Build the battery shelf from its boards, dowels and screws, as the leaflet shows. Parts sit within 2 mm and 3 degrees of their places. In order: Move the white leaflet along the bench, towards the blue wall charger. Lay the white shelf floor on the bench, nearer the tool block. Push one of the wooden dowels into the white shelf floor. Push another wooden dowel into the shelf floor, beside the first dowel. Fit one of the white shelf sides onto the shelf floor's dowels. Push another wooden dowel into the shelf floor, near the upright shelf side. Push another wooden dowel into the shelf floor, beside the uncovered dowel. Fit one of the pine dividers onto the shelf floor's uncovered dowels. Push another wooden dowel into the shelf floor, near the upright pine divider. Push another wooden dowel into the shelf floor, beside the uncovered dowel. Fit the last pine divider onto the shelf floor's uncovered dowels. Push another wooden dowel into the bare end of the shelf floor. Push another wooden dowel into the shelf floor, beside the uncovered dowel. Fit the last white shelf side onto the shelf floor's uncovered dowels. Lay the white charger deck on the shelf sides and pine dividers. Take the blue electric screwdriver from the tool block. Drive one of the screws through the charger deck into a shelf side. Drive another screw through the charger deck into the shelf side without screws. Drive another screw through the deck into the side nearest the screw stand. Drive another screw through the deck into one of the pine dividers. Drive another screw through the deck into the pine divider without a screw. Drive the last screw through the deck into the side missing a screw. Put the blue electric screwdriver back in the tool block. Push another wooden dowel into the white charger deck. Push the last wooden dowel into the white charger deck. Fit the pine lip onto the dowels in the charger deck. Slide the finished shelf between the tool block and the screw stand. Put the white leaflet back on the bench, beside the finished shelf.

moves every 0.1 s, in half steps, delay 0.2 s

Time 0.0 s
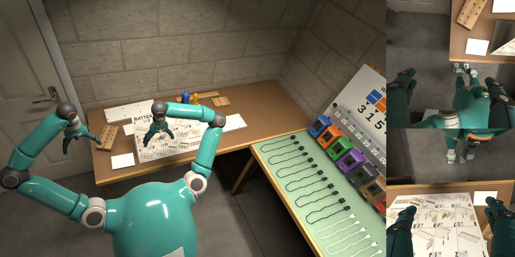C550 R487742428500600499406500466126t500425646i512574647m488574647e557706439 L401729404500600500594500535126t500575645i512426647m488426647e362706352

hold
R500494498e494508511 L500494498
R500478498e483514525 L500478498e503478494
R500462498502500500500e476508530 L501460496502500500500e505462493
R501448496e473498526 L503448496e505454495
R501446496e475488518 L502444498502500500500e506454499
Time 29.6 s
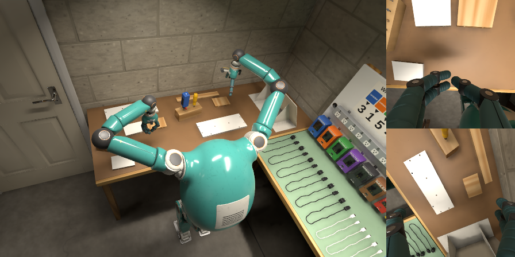C550 R591735544500600502502498600126t500411637i512588638m488588638e642688491 L471764461500600500594500535003t500511643i512490645m488490645e428706399

B506520519
B507524522
B508527525
B509530528
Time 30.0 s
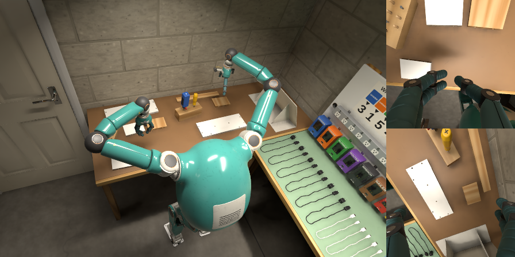C550 R576735544500600502497498600126t500411637i512588638m488588638e628688495 L460764456500600500592500539013t500516645i512486646m488486646e419706391

B510533531
B510535533
B511537535
B511538536
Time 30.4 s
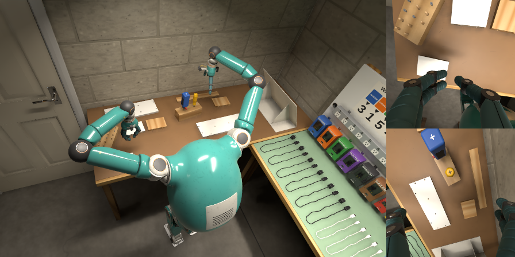C550 R553735544500600502490498599126t500411637i512588638m488588638e611688498 L443764447500600500589500546013t500516645i512485646m488485646e409706381

B511538536
B511538535
B511537534
B510536534
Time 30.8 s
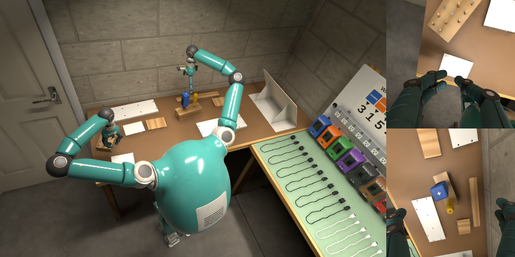C550 R516735540500600502478498597126t500411637i512588638m488588638e576688501 L419764430500600500583500556013t500516645i512485646m488485646e392706358

B510534533
B509531530
R501500501 B509529527
B508526524
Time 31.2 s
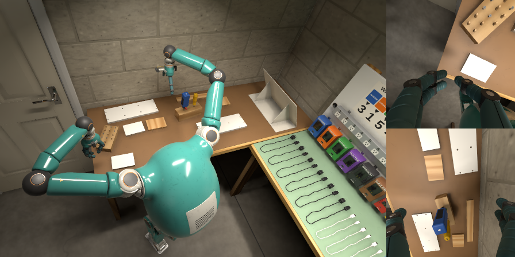C550 R486735533500600502468498595126t500411637i512588638m488588638e550688501 L400764414500600500577500564013t500516645i512485646m488485646e381706340

B506521520
B505517517
B504513513
B503509508
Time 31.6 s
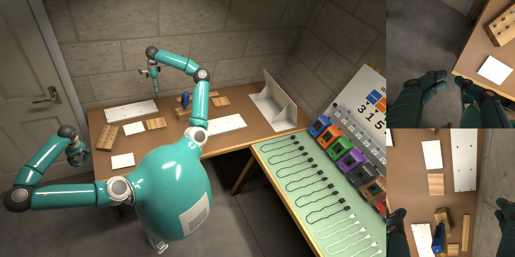C550 R467735527500600502462498593126t500411637i512588638m488588638e536688499 L389765403500600500572500569013t500516645i512485646m488485646e376706330

B502505504
hold
hold
R493520504t500504503i500499501m500498502
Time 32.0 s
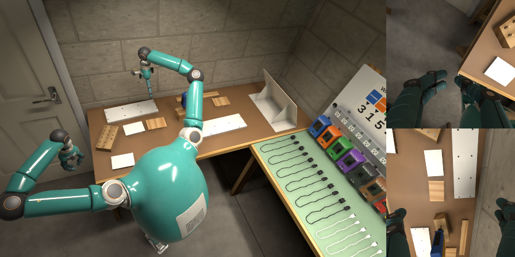C550 R459735524500600502460498592126t500411637i512588638m488588638e529688498 L385765398500600500571500571013t500516645i512485646m488485646e373706325

R478542508t500506504i500496503m500495504
R465568514t500506504
R457582518t500504502i500496503m500495503
R457590518t500504502i500499501m500496502e456526513
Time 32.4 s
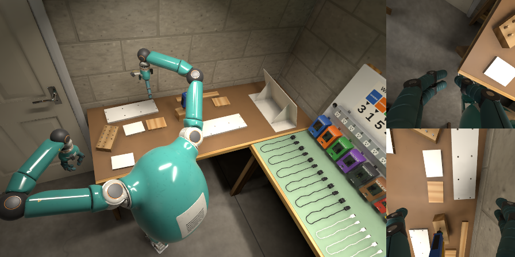C550 R456741525500600502460498592126t500414640i512586639m488586640e525691500 L385764398500600500571500571013t500516645i512485646m488485646e373706325

R457588518t500509504i500494502m500492503e455528512
R457588518t500502501i500498501m500497502e452532512
R456590519t500498499m500501500
R456590519
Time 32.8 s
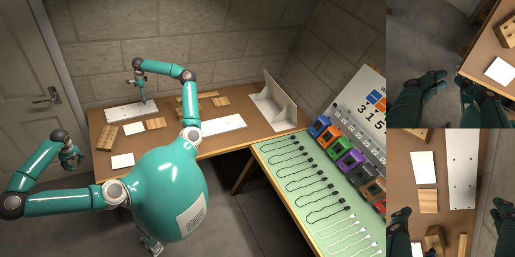C550 R447760529500600501460499592126t500421643i512581642m488579643e515698503 L385764398500600500571500571013t500516645i512485646m488485646e373706325

R456590519
R457584518
R463576515e450542500
R471560512
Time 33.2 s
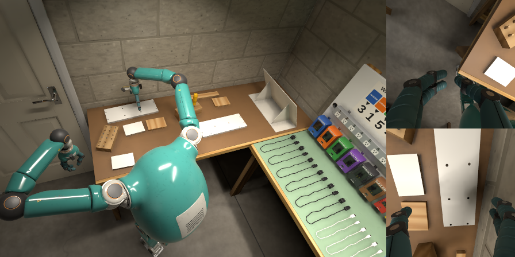C550 R437780533500600501460499592126t500418641i512582642m488582643e504708505 L385764398500600500571500571013t500516645i512485646m488485646e373706325

R481536508501498502500
R493516504
hold
R500500500
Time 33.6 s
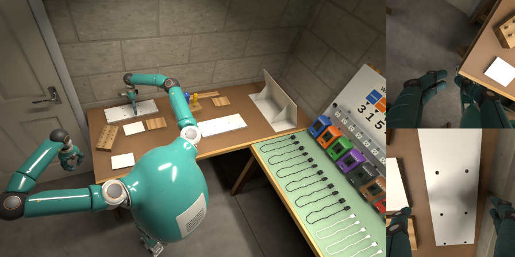C550 R432791536499600501460499592126t500418641i512582642m488582643e498714505 L385764398500600500571500571013t500516645i512485646m488485646e373706325

hold
hold
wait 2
R493514495500502500500
R486528493
